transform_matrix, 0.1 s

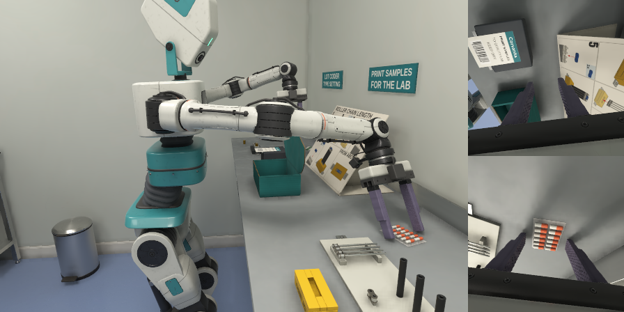R 639 -406 17, 14 -45 -88, 96 29 0, 82. L 519 223 180, 6 -25 -97, 100 0 6, 50. Base. Camera 212 -1045 389, 3 97 -24, 100 -4 -4
right matrix: -0.254 0.958 0.136 0.639 0.845 0.288 -0.451 -0.406 -0.471 0.000 -0.882 0.017; gripper: 0.082
left matrix: 0.015 0.998 0.056 0.519 0.969 -0.001 -0.247 0.223 -0.246 0.058 -0.967 0.180; gripper: 0.050
base: 0.000 0.000 0.000

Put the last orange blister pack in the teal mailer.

right gripper: 0.050
left matrix: 0.013 0.998 0.060 0.519 0.970 0.002 -0.244 0.223 -0.244 0.061 -0.968 0.181
